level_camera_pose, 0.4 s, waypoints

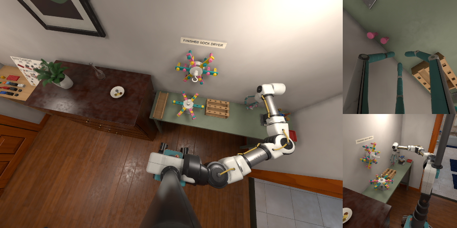R 676 927 444, 2 100 10, -99 3 -14, 34, tips 0 -24 199, 20 12 199, -20 11 199. Base. Camera 1853, -1 93 36, 100 1 0
R669732361502600510401503486034t500500500i500500500m500500500 B500500500

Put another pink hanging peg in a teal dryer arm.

R688738364503599510403506478034
